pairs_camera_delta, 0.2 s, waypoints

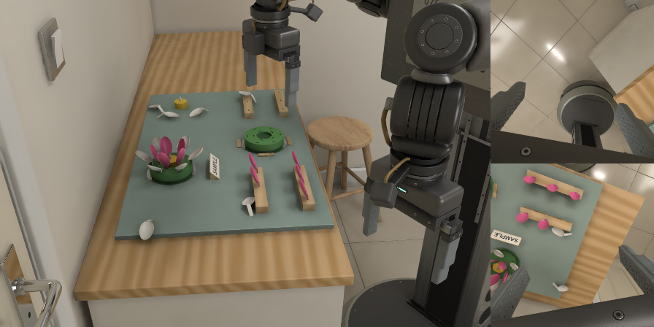R 46 -138 974, 2 86 51, 57 41 -71, 110. L 215 116 716, 2 86 51, -57 -41 71, 110. Base. Camera 679, -3 -86 -51

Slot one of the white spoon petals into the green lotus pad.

R: position x=-5 y=+1 z=+2 rotation rx=+0.0 ry=+0.2 rz=-0.3 | L: position x=-5 y=+1 z=+1 rotation rx=+0.0 ry=+0.2 rz=-0.3 | base forward=+24 left=-1 turn_left=-4.6
